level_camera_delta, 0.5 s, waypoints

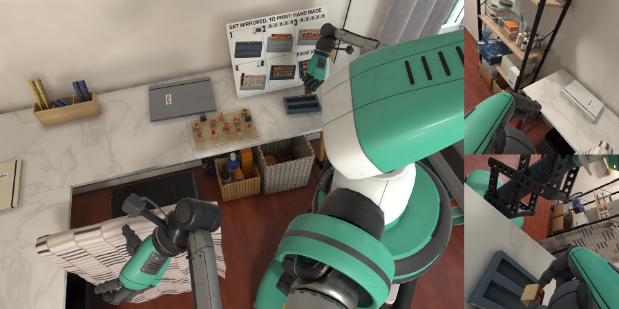R 255 899 949, -38 92 4, -8 0 -100, 10, tips 15 29 125, 15 63 126, 7 45 63, -10 43 56, -22 41 51. L -259 603 189, -72 60 36, 28 -22 93, 96, tips 15 12 123, 21 -106 124, 4 -106 125, -13 -107 122, -28 -104 102. Base. Camera 981, -4 81 58, 100 5 0

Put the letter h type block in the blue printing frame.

R534515507499481502490t502512497i502488497m500500500r500500500l500500500 L500500500 B500500500
